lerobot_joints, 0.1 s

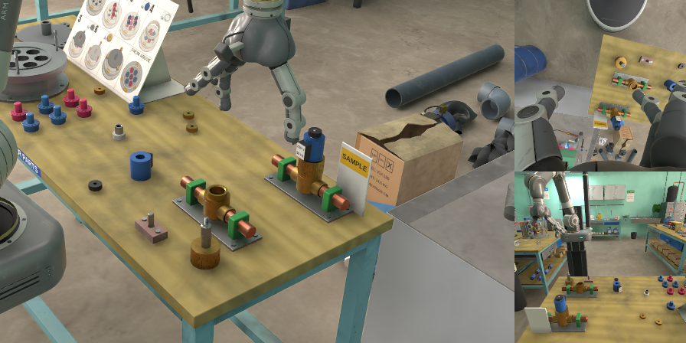R joints 47 10 39 108 -27 75 -121, 518 -94 377, 2 0 -100, -7 100 0, 123, tips 0 -76 176, 30 124 158, 0 70 178, -30 124 158. Torso joints 874. Camera -273 -842 932, 62 58 -52, 71 -70 7
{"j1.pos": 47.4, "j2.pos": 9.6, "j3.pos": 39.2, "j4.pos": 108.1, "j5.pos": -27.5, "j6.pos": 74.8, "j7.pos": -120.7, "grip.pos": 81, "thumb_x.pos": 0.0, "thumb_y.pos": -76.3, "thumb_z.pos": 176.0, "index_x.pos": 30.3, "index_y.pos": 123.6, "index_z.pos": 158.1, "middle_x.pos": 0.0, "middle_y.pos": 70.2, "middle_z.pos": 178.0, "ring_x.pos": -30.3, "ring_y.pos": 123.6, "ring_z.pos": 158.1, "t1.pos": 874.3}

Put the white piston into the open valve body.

{"j1.pos": 41.8, "j2.pos": 11.6, "j3.pos": 41.2, "j4.pos": 110.3, "j5.pos": -27.4, "j6.pos": 68.7, "j7.pos": -113.0, "grip.pos": 70, "thumb_x.pos": 0.0, "thumb_y.pos": -69.4, "thumb_z.pos": 176.1, "index_x.pos": 30.3, "index_y.pos": 124.8, "index_z.pos": 157.2, "middle_x.pos": 0.0, "middle_y.pos": 58.4, "middle_z.pos": 178.0, "ring_x.pos": -30.3, "ring_y.pos": 124.8, "ring_z.pos": 157.2, "t1.pos": 874.3}
